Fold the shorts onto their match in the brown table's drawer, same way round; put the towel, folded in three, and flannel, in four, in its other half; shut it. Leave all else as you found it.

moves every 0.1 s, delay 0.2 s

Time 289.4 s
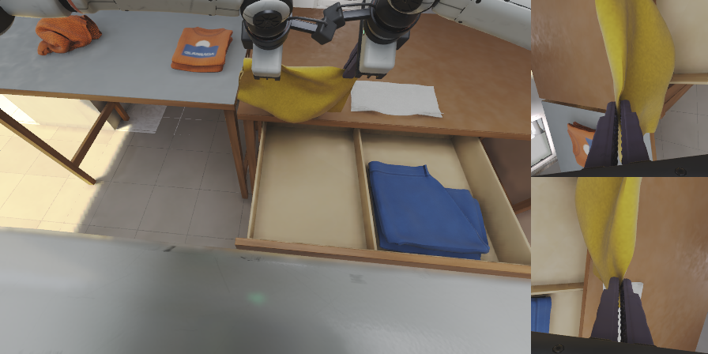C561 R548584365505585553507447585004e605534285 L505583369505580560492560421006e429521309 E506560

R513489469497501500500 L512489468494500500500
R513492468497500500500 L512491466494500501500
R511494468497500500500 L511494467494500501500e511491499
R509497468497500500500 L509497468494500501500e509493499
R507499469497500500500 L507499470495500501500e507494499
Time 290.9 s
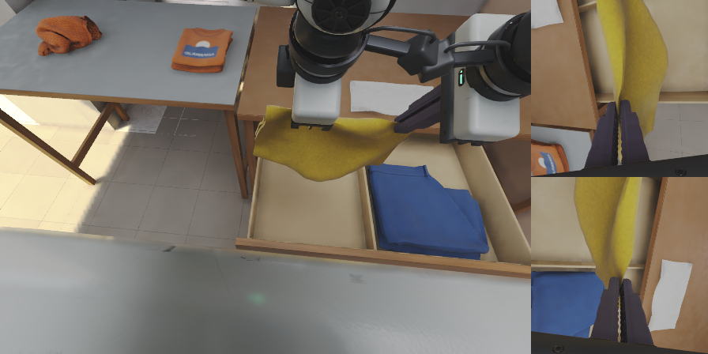C560 R560578318504591542508458591004e626530263 L516577322504591541491541409005e439513308 E506560

R500500498
hold
hold
hold
hold
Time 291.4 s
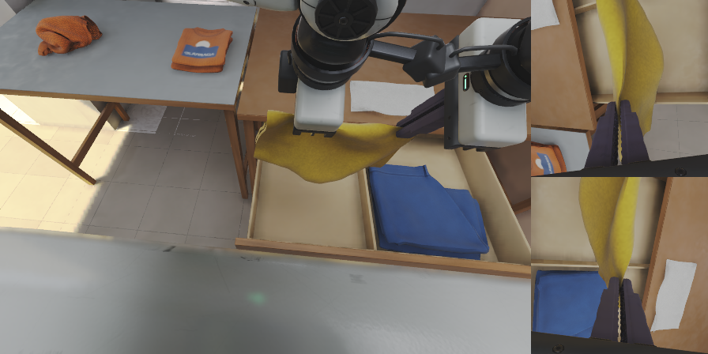C561 R560578317504591541508459591004e626530262 L517577321504591541491541409005e440513308 E506560

hold
hold
hold
R501490510 L501490509
R502480520 L502480519
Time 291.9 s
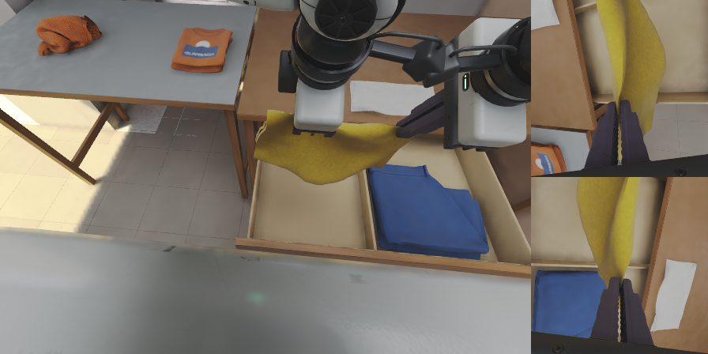C561 R560578317504591541508459591004e626530262 L517577321504591541491541409005e440513308 E506560

R503472526 L502472526
R503474523 L502475524e501489496
R501504504500501500500 L501504504e501499499
R498531482 L499531482
R497508467 L497508467
